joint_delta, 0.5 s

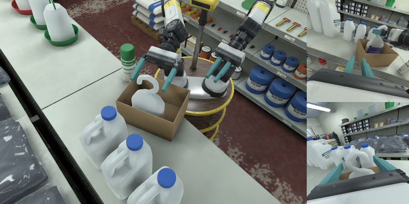R joints 5 -11 11 96 -62 32 56, 629 -267 1497, 91 -34 -23, -35 -94 0, 110. L joints -31 -18 -5 105 10 33 -21, 515 -21 1440, 73 -55 -41, -60 -80 0, 26. Camera 1190 -211 2075, -64 -4 -77, -8 100 1

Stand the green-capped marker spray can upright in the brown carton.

R490399506519594674435490 L500500500500500500500500
